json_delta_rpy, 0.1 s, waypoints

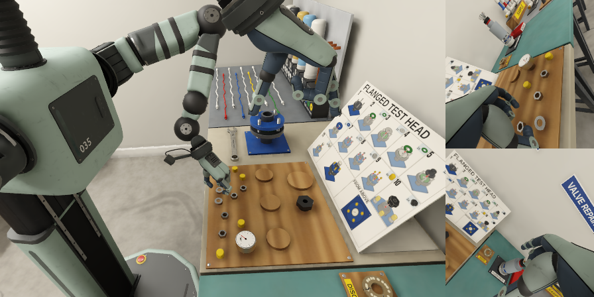R 509 -106 427, -1 0 -100, 100 0 -1, 61, tips 13 -11 103, 13 89 104, 5 37 62, -9 34 56. L 355 104 52, 2 -2 -100, -87 50 -3, 22, tips 13 -15 91, 13 -64 92, 5 -36 62, -8 -34 55. Base. Camera 464 -390 573, -14 79 -59, 99 13 -6

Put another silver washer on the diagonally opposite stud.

{"right": {"position": {"x": -0.3, "y": 0.6, "z": 0.4}, "grip": 0.74, "thumb": {"thumb_x": 0.1, "thumb_y": 0.0, "thumb_z": 0.1}, "index": {"index_x": 0.1, "index_y": -0.8, "index_z": 0.5}, "middle": {"middle_x": -0.1, "middle_y": -0.3, "middle_z": 0.9}, "ring": {"ring_x": 0.3, "ring_y": -0.3, "ring_z": 0.2}}, "left": {"position": {"x": -0.2, "y": -2.1, "z": -6.3}, "rotation": {"roll": -0.3, "pitch": -0.2, "yaw": 0.3}, "thumb": {"thumb_x": -0.1, "thumb_y": -0.3, "thumb_z": 0.0}, "index": {"index_x": -0.2, "index_y": 0.9, "index_z": 0.0}, "middle": {"middle_x": 0.0, "middle_y": -0.5, "middle_z": -0.9}, "ring": {"ring_x": 0.0, "ring_y": -0.1, "ring_z": -0.7}}, "base": {"forward": -0.1, "left": 0.0, "turn_left": 0.0}}
